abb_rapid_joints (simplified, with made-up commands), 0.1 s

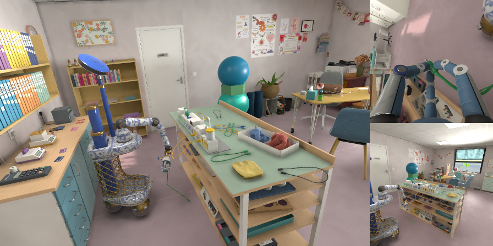R joints -10 93 -15 78 -41 49 -21, 402 -206 498, -34 -75 -57, 23 53 -82, 12, tips 0 -12 144, 14 6 145, -14 5 146. Torso joints 440. Base. Camera 244 -1932 1660, 21 91 -36, 96 -26 -8
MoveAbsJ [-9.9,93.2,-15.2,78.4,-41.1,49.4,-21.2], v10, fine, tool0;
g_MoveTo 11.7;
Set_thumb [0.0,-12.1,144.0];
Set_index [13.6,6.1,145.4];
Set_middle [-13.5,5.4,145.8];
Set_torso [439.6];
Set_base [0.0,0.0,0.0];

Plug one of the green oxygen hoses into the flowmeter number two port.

MoveAbsJ [-9.9,93.1,-15.2,78.5,-41.1,49.3,-21.2], v150, fine, tool0;
g_MoveTo 0.0;
Set_thumb [0.0,-11.8,143.9];
Set_index [5.7,4.2,141.6];
Set_middle [-6.0,3.9,142.5];
Set_base [-11.7,-7.7,0.0];
